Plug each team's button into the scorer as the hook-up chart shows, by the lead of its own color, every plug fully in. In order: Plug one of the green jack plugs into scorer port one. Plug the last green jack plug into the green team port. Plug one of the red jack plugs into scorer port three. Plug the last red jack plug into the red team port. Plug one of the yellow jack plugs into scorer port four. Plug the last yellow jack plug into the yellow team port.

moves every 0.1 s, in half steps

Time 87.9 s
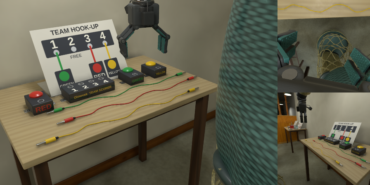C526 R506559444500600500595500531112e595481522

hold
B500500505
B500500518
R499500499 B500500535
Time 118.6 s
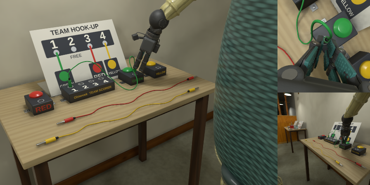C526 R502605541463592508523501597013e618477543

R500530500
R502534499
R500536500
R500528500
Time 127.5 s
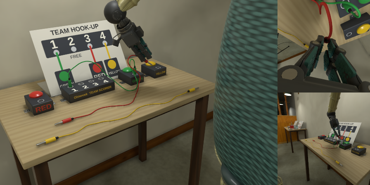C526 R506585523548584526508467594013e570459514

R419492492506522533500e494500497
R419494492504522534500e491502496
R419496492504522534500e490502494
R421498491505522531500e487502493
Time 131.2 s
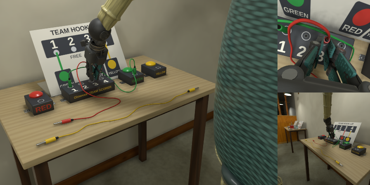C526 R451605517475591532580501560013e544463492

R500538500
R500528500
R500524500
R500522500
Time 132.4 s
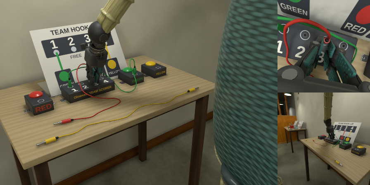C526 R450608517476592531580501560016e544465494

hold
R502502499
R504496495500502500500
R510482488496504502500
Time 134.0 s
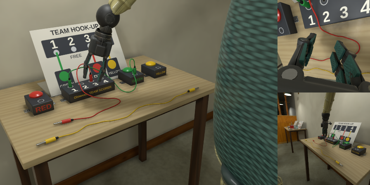C526 R456594491468594493594533512046e564461511

R496494462471522509500
R490496460471522509500
R486502460471522509500e511532535
R482504465472522508500e508534532
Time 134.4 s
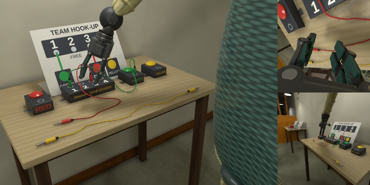C526 R454594482460589479592539489046e567466517

R480504465472522508500
R479504464471524509500
R482504465471524509500
R482504465471522509500
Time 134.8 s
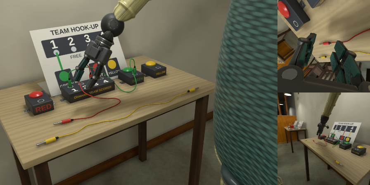C526 R450594475452582470586539467046e567472522

R482504465471522509500
R482506465471522509500
R482506465472522508500
R482506466473522509500
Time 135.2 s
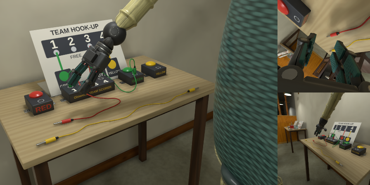C526 R446596468442572462577534446046e566480526

R482506465472522510500
R482508466471524509500
R483508468471524509500
R482506466472522508500
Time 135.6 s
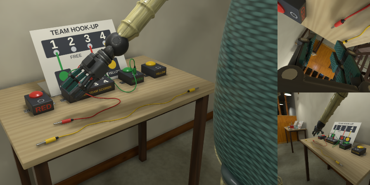C526 R442597460429558460562523425046e564489530

R485510467472522508500e489554517
R488518472472522510500e490564519
R492526480472522510500e496582527
R494536489475522508500e504596534
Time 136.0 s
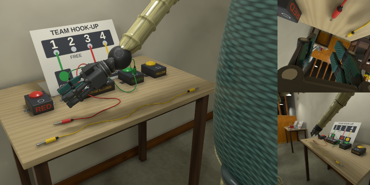C526 R439601454420545461547509412046e562502534

R499538498479518507500e507590530
R500532500484512504500
R500518500490506503500
hold
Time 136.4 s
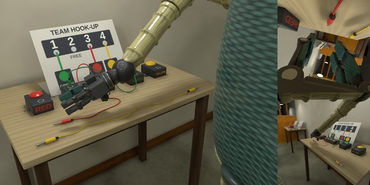C526 R438608453415538464538499408046e563517538

hold
hold
hold
hold
R500510500501498502479
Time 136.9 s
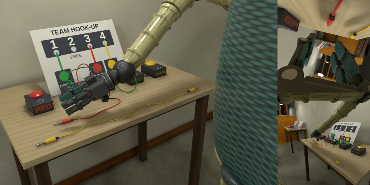C526 R439608454415538464538499408046e563518538

R500520500501496502500
R498532501500494500500
R498538501500492500500
R499538498501494502500
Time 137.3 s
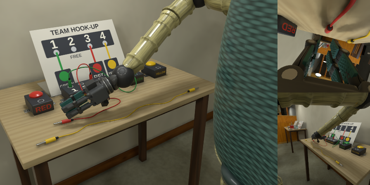C526 R438613454416538461542500409025e564527541

R498530501
R500522500
R502516499
hold
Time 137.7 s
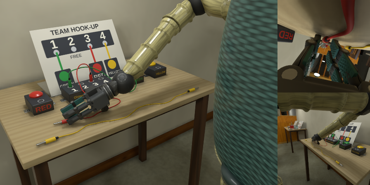C526 R438619454416537460543501410025e565534541

hold
R500502500499500498490
R500502500499500498490
R500502500500500500477
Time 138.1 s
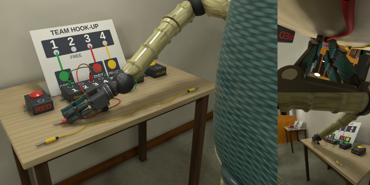C526 R438619454416537460543500410015e565534541

hold
hold
hold
hold
hold
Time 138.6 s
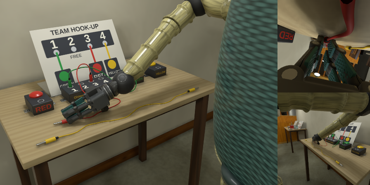C526 R438619454416537460543500410013e565534541

Re490482494
Re483464489
Re475458482
Re474454480
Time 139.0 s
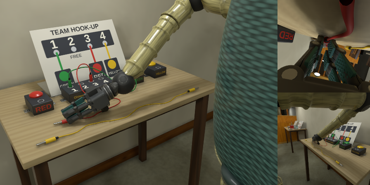C526 R438619454416536460543500410013e562529539

Re473452478
R499494498504498498500e478452480
R499482498507494496500e487452484
R496458502512490496500e497436486
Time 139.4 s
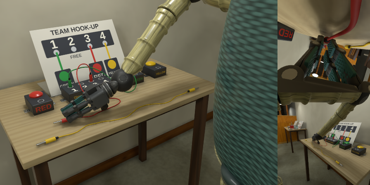C526 R438617454418539459546503411013e558519535

R496438505516486496500e502418483
R495434503521484493500e506412481
R491438505523482492500e506422481
R488450506526478493500e505440484
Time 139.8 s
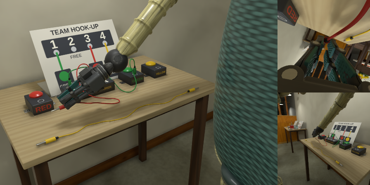C526 R437603455425549456557514419013e559502532

R485460510528476492500
R486466512528476492500
R485466510528478492500
R485466510529478491500
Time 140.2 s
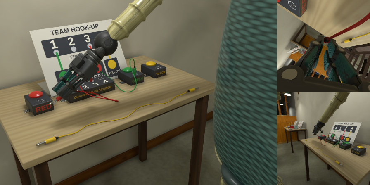C526 R433596457436562456571526434013e560495530

R484466508530476493500
R485468506528476492500
R486468507528478492500e490486485
R484472508529478494500
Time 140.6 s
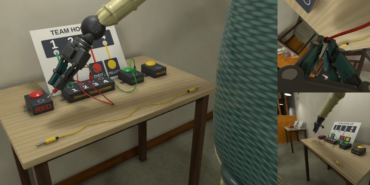C526 R430589459447575460582534454013e558491527

R481478507530478493500
R478484509529478491500
R477490512529478491500
R477492512528476492500
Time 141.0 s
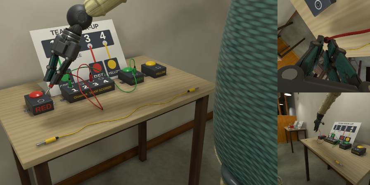C526 R426586461458585469590537477013e553488521

R477492512528476492500
R479494511529478494500e465490464
R479496511530478493500e466488461
R479496511530478493500
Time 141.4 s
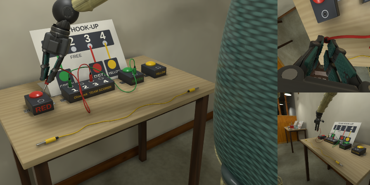C526 R421584464467592482594534501013e546486513

R479496511529478491500
R479498511529478491500e467500463
R480498508529478494500e469504467
R480498510529478494500e468496460
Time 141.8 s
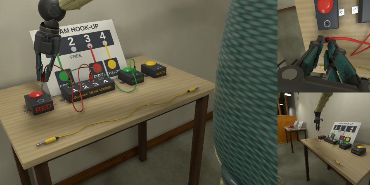C526 R417584466473596495594527521013e539486505

R482498509530478493500
R481498507530476493500
R481500507529476494500
R482506509528478492500
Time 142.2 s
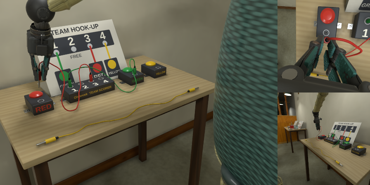C526 R413584468478597513589514544013e533484495

R486516507528480492500
R487526505526480493500e473508460
R488534504524482494500e474514466
R493532504519486497500e479514477
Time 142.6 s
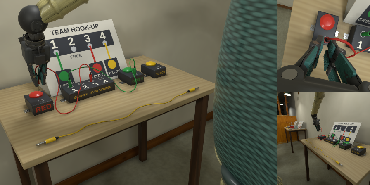C526 R410590470480594528582500557013e526485487

R494522501512490498500e486516491
R497512499e494514501
R500504500
hold
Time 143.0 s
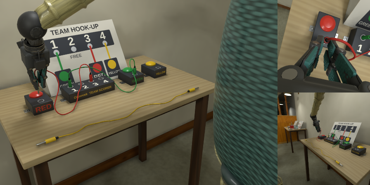C526 R409592470480593531580498560013e525488486

hold
R502506499
R503512501501500502500
R503518501e498510505
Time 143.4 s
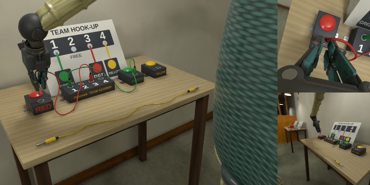C526 R409594470479593531580498560013e524488486

R502520499503500501500e498522513
R500524500e497528515
R501524502e497526515
R501522502e498520510
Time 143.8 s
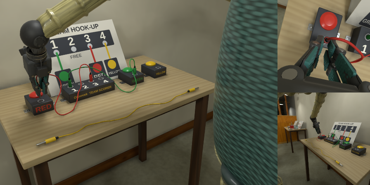C526 R410599470479592532580498560013e524493489

R502520499
R501524497
R499524498
R500526500e496524509
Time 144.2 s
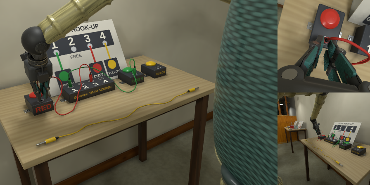C526 R410603470479592532580498560013e523496488

R500528500e498532517
R500532500e498536517
R502534499e497536515
R502534499e498532513
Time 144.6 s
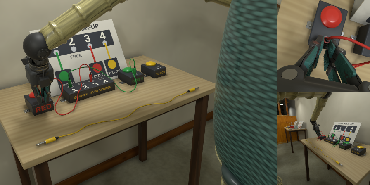C526 R410608470478592533580498560013e522501491

R502528499
hold
R502520499
R502510499
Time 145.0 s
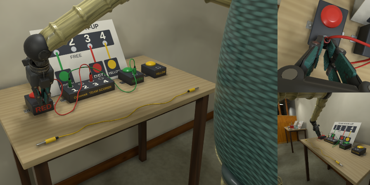C526 R410608470477591533580498560013e522502492

R502498499
R502496499
hold
hold
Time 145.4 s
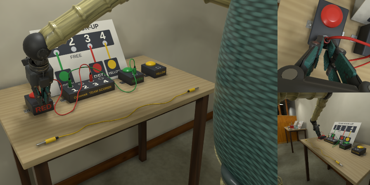C526 R410608470479592532580498560013e522502492

hold
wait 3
R502498499500500500523
hold
hold
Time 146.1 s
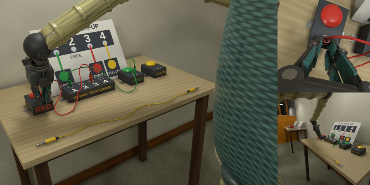C526 R410608470479592532580498560027e522502492

hold
R499498498
R504488491498502501500
R510478484496504500510
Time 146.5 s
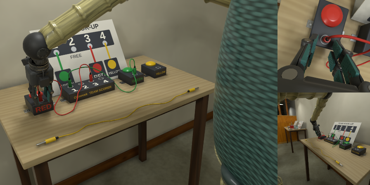C526 R410607469479593531580498559036e523501492

R516464474489508501500
R522458464483512502500e521482523
R521462462478516505500
R518472466473520505500
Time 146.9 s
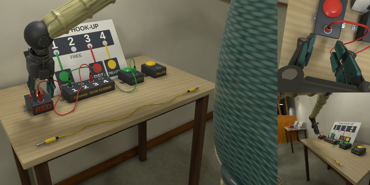C526 R414599462479595523585506552046e526497496

R516482467471522504500
R515488468469522505500
R514492470469522505500
R515490472469522505500e526522545
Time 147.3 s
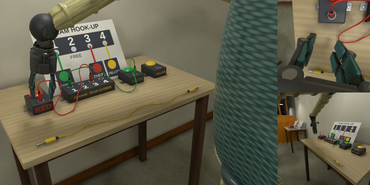C526 R417596456478597507591518537046e531498503

R517492471467522506500
R515490472467522506500
R515490472469522505500
R514490470469522505500
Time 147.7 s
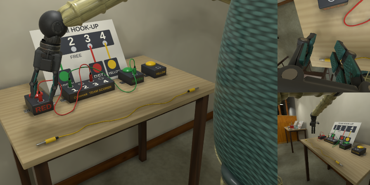C526 R420594450473596489595528516046e537502512

R515494472469522505500
R516494474469520505500e527528538
R514496475469520505500e527532538
R513502473469522505500e525532534
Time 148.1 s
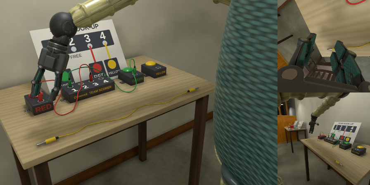C526 R424593443466589471594533491046e542506519

R510504472469522505500
R511506474469522505500
R511506474469522505500
R511506474470522507500
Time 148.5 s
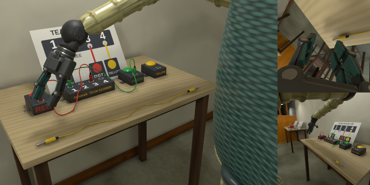C526 R426594437457580458589531468046e547511525

R511508474470522507500
R513508473469520505500e515516517
R513508473469520505500
R514510475469522505500e492444477
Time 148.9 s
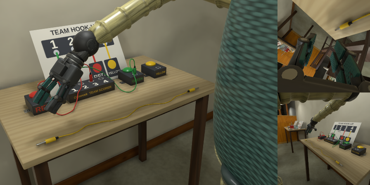C526 R428596432446567449581525447046e549512527

R514510470469522505500e472390438
R515508472471522506500e465384419
R511514478471522506500e468426433
R510520488471522506500e474480464
